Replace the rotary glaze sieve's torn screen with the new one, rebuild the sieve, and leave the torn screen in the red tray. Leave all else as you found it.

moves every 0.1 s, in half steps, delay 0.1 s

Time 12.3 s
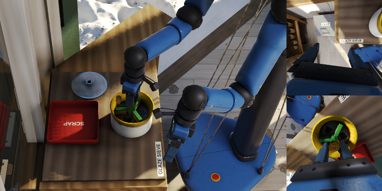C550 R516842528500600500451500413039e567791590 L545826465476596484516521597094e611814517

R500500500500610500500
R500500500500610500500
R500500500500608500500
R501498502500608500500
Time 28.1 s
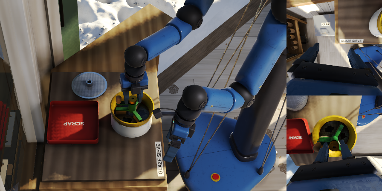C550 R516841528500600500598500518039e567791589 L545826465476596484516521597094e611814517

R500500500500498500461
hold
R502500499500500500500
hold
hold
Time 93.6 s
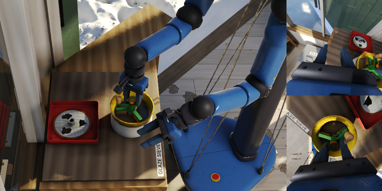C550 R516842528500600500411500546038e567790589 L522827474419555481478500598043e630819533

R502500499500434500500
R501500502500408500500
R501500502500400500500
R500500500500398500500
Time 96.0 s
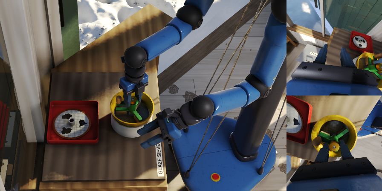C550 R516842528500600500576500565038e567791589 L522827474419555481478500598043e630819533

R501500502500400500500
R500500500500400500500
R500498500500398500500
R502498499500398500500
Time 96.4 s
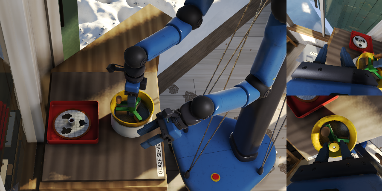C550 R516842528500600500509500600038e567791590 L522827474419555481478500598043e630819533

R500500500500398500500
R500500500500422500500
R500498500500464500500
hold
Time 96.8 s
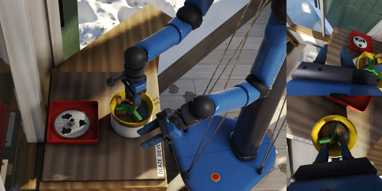C550 R516842528500600500441500581038e566790589 L522827474419555481478500598043e630819533

hold
R500500500500500500500
hold
hold
R501500502500500500462
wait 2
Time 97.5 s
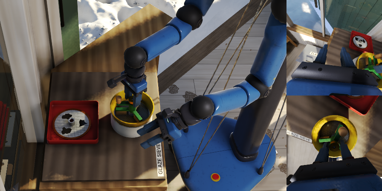C550 R516842528500600500438500579038e566790589 L522827474419555481478500598043e630819533

hold
hold
hold
R500498500500524500500
R500498500500566500500
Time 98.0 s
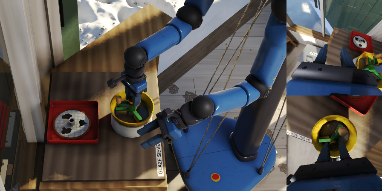C550 R516842528500600500438500579030e566790589 L522827474419555481478500598043e630819533

R500500500500592500500
R500500500500600500500
R500500500500602500500
R500500500500602500500
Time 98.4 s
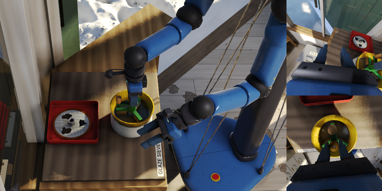C550 R516842528501600500495500600030e566790589 L522827474419555481478500598043e630819533

R500500500501602502500
R500500500501600502500
R500500500500600500500
R500500500500602500500
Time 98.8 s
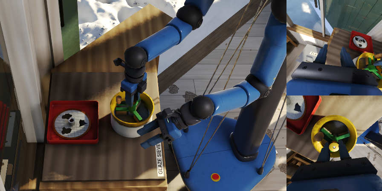C550 R516842528500600500567500575030e567791589 L522827474419555481478500598043e630819533

R500500500500602500500
R500500500500602500500
R500500500500602500500
R500500500500602500500
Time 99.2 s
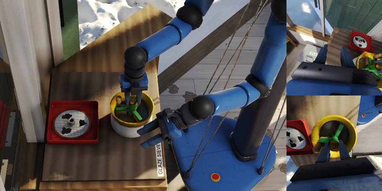C550 R516842528500600500600500506030e567790589 L522827474419555481478500598043e630819533

R500500500500602500500
R500500500500602500500
R500500500500602500500
R500500500500602500500
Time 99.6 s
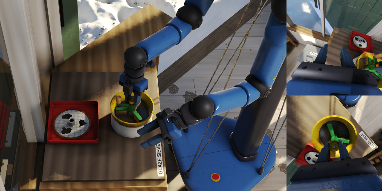C550 R516842528500600500575500434030e566790589 L522827474419555481478500598043e630819533

R500500500500602500500
R500500500500602500500
R502500499500602500500
R502500499501602502500
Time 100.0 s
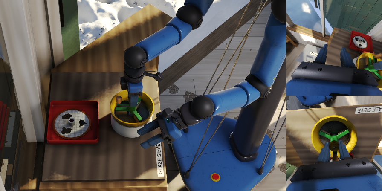C550 R516842528501600500507500400030e566790589 L522827474419555481478500598043e630819533

R502500499500600500500
R502500499500600500500
R500500500500602500500
R500500500500602500500
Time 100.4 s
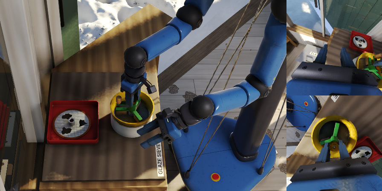C550 R516842528500600500435500424030e567791589 L522827474419555481478500598043e630819533

R500500500500602500500
R502500499500602500500
R502500499500602500500
R500500500500602500500
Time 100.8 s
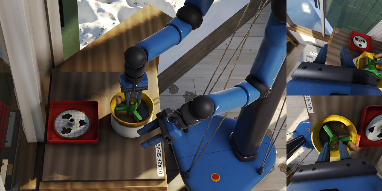C550 R516842528500600500400500492030e567791589 L522827474419555481478500598043e630819533

R500500500500578500500
R500500500500538500500
hold
hold
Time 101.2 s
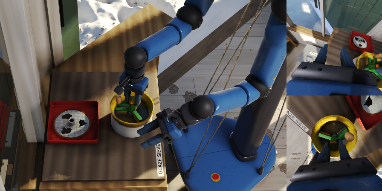C550 R516842528500600500411500545030e567791589 L522827474419555481478500598043e630819533

R500500500500500500510
R500500500500500500508
hold
hold
hold
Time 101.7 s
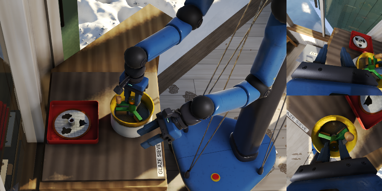C550 R516842528500600500411500546037e567791589 L522827474419555481478500598043e630819533

hold
R502498499500492500500
R502498499500460500500
R500500500500424500500
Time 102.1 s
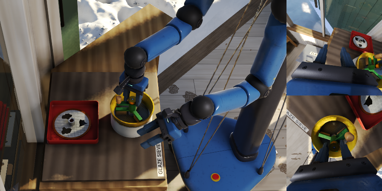C550 R516842528500600500408500540038e567791589 L522827474419555481478500598043e630819533

R500500500500408500500
R500498500500406500500
R501498502500406500500
R501500502500406500500
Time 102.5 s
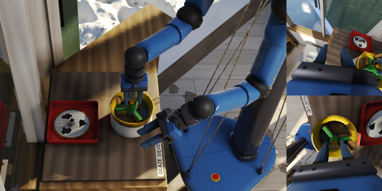C550 R516842528500600500402500481038e567790589 L522827474419555481478500598043e630819533

R500500500500406500500
R500500500500404500500
R500500500500404500500
R500500500500406500500
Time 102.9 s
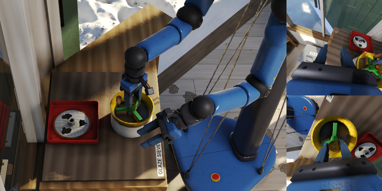C550 R516842528500600500439500420038e567791589 L522827474419555481478500598043e630819533

R500498500500406500500
R500498500500412500500
R500500500500446500500
R500500500500482500500
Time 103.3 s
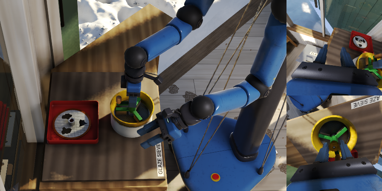C550 R516842528500600500506500400038e567791590 L522827474419555481478500598043e630819533

hold
hold
R503500501500500500462
hold
R500500500
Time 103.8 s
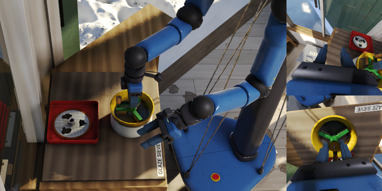C550 R516842528500600500514500401038e567791590 L522827474419555481478500598043e630819533

hold
hold
hold
R500498500500504500500
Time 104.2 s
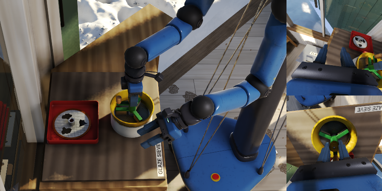C550 R516843528500600500514500401029e567791590 L522827474419555481478500598043e630819533

R500500500500526500500
R500502500500546500500
R500504500500556500500
R500504500500558500500
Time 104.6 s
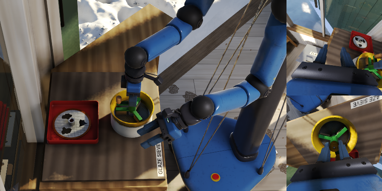C550 R516843528500600500490500400029e567791590 L522827474419555481478500598043e630819533

R500504500500556500500
R500504500500556500500
R500504500500558500500
R500504500500556500500
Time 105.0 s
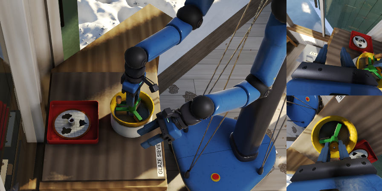C550 R516843528500600500449500414029e567791589 L522827474419555481478500598043e630819533

R500504500500546500500
R500504500500536500500
R500504500500532500500
R500504500500530500500
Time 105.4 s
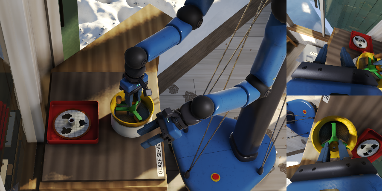C550 R516843528500600500424500435029e567791589 L522827474419555481478500598043e630819533

R501504502500524500500
R501504502500516500500
R501504502500512500500
R500504500500512500500
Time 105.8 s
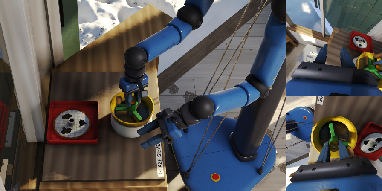C550 R516843528500600500415500448029e567791589 L522827474419555481478500598043e630819533

R500504500500512500500
R500504500500512500500
R501504502500512500500
R501504502500512500500
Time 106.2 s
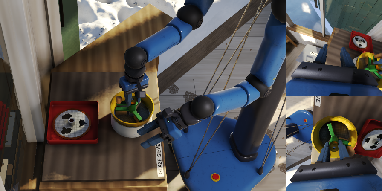C550 R516843528500600500411500455029e567790589 L522827474419555481478500598043e630819533

R501504502500512500500
R501504502500512500500
R501504502500512500500
R501504502500514500500
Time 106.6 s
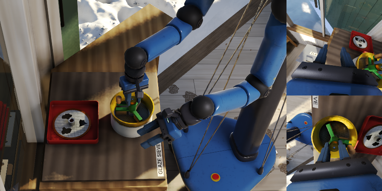C550 R516843528500600500407500462029e567791589 L522827474419555481478500598043e630819533

R500500500500500500500
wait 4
R500500500500498500513
hold
hold
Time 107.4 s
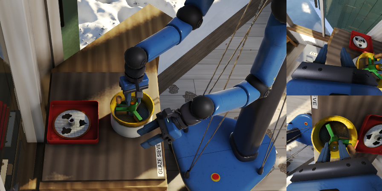C550 R516843528500600500407500464029e567791589 L522827474419555481478500598043e630819533

hold
R500500500500498500500
hold
R500494500
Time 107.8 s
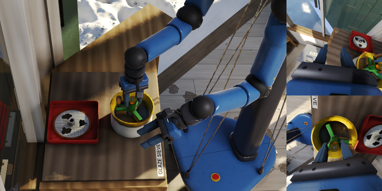C550 R516843528500600500407500463042e567791589 L522827474419555481478500598043e630819533

R501466502
R499438503498502501500
R491440513490510501500
R485460526482518501500
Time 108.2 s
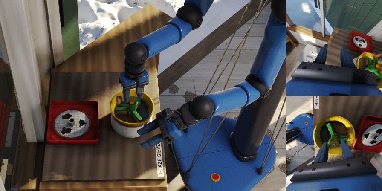C550 R516836528500600499407499463042e566790589 L522827474419555481478500598043e630819533

R479480534478524503500
R477490534476526503500
R475494535473526502500
R475496533473524502500
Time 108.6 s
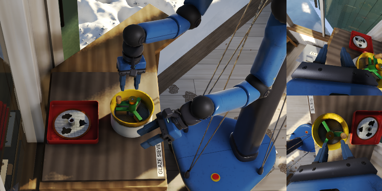C550 R511829534496599484402493480042e567797598 L522827474419555481478500598043e630819533

R476496532476524503500
R476494532476526503500
R476492532474526504500
R475494535474524504500
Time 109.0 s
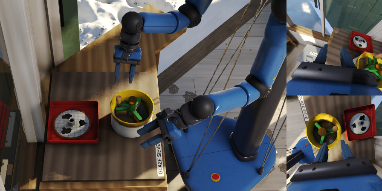C550 R506828542489593466401489501042e570804609 L522827474419555481478500598043e630819533

R475494535476524503500
R475492535476526503500
R473492535474526504500
R475492535474526504500
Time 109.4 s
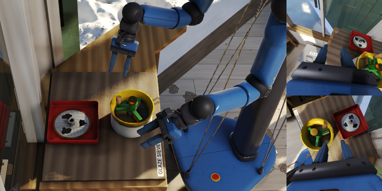C550 R500827550478585451403489523042e574809618 L522827474419555481478500598043e630819533

R475492535474524504500
R475492535474524504500
R474492537475526501500
R474492537476526503500
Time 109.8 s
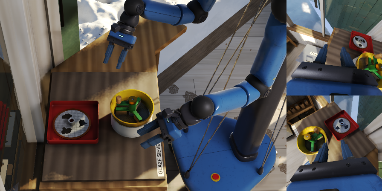C550 R495825557466573441410493543042e580813626 L522827474419555481478500598043e630819533

R478494530480520504500
R486494521484514503500
R491496513490510501500
hold
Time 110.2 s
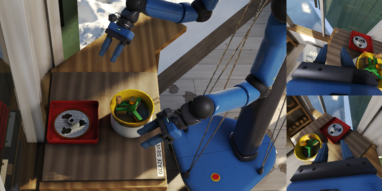C550 R490823564455562436418499557042e585815630 L522827474419555481478500598043e630819533

hold
hold
hold
hold
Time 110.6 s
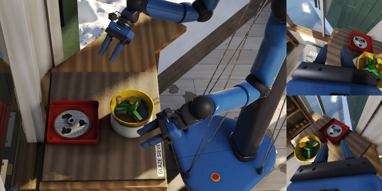C550 R489823565454561436419500559042e586815631 L522827474419555481478500598043e630819533

hold
hold
hold
hold
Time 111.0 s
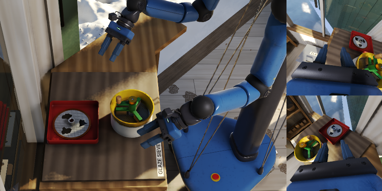C550 R489823565454562436419500559042e586815631 L522827474419555481478500598043e630819533

done
